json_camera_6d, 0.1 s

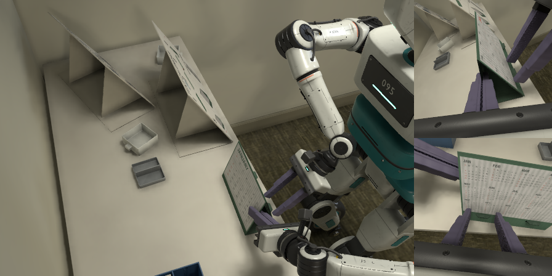R 191 186 1150, -62 65 45, -28 -71 64, 52. L 129 201 1093, -38 -27 89, 92 0 40, 1. Camera 1033, 0 -67 -74
{"right": {"position": [0.191, 0.186, 1.150], "rotation": [-0.736, -0.273, -0.619, -0.277, -0.714, 0.644], "gripper": 0.052}, "left": {"position": [0.129, 0.201, 1.093], "rotation": [0.109, -0.964, -0.242, 0.919, 0.005, 0.395], "gripper": 0.001}}

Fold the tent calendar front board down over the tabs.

{"right": {"position": [0.203, 0.181, 1.149], "rotation": [-0.736, -0.273, -0.620, -0.276, -0.715, 0.643], "gripper": 0.052}, "left": {"position": [0.129, 0.202, 1.095], "rotation": [0.109, -0.963, -0.245, 0.922, 0.006, 0.387], "gripper": 0.000}}
